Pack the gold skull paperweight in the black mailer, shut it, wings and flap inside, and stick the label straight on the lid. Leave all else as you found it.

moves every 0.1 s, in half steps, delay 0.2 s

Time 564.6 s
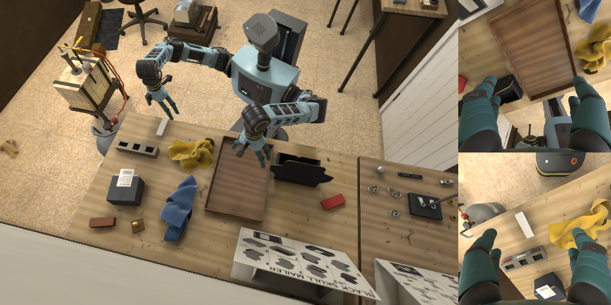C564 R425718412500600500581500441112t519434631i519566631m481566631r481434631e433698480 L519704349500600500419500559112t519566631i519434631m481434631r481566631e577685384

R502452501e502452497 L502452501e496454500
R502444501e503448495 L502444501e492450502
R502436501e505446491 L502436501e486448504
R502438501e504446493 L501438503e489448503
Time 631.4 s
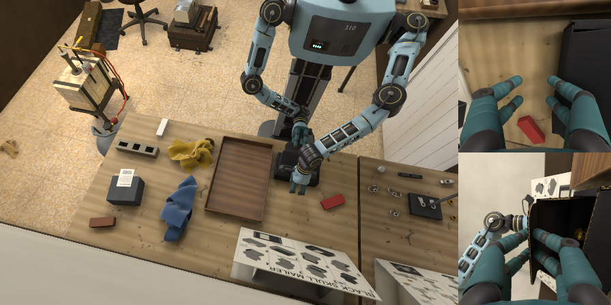C564 R574736370479478405496598478000t519490630i519504629m481504630r481490631e523706437 L569751331497598482521518596037t519526631i519474631m481473631r481526631e632666377

R496512486513500498500
R496512486513500498500 Lt500503500r500504501
R498510487513500498500 Lt500504501r500505501
R497508489510500499500 Lt500505501r500506501
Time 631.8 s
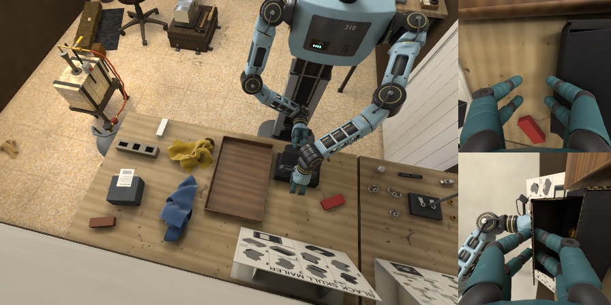C564 R574738369480484403497599484000t519490629i519504629m481504630r481491631e522706437 L569751331497598482521518596034t519524630i519474631m481473631r481523631e631666377

Lt500506501r500507501
Rt500508497i500484491m500483490r500518491 Lt500507501r500508501
Lr500509501
Lt500508502
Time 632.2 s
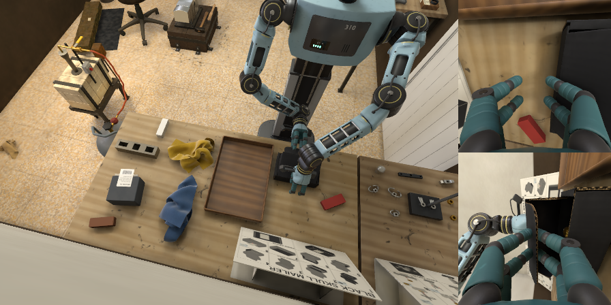C564 R574739368480488403498599488000t519491629i519505630m481505630r481491630e522706437 L569751331497598482521518596034t519524630i519474631m481473631r481523631e631666377

Lt500508502r500510501
Lt500508502
Lt500508501r500510501
Lt500508501
Rt499500500i500503500m500503500r500500501 Lt500509501r500510502
Rt499500500r500500501 Lr500511502
Rt500501500i500503500m500503500r500501500
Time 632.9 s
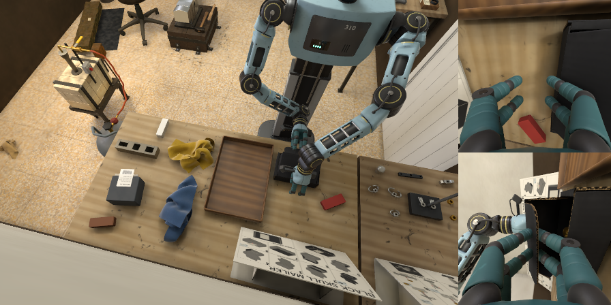C564 R574739368480488403498599488000t519491629i519505630m481505630r481491630e522706437 L569751331497598482521518596036t519526631i519474631m481473631r481525631e631666377

Rt501501500i500503500m500503500
Ri500503499m500503499
Ri500503499m500503499
Ri500503500m500503500r500501500
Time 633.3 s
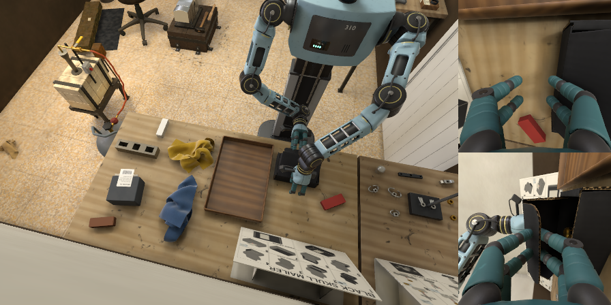C564 R574740368480489403498599489003t519491629i519510630m481510631r481491630e522706437 L569750331497598483521518596038t519528632i519474631m481473631r481528632e631666377

Lt500506500r500508500
Lt500505500
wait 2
Ri500505501m500504500
Lt500504501r500507501
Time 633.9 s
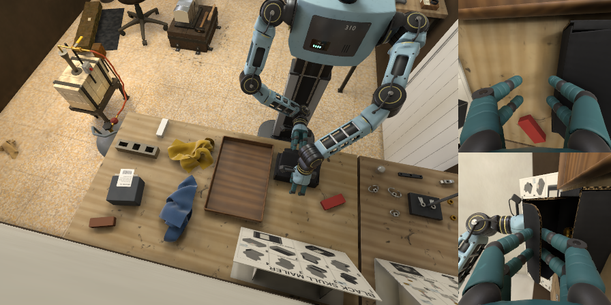C564 R574740368480489403498599489006t519491629i519513630m481513631r481491630e522706437 L569751331497598483521518596038t519528631i519474631m481473631r481528631e631666377

Ri500505500m500504500
Ri500505500m500505500
Ri500505500m500505500
Ri500506500m500505500
Ri500506500m500505500
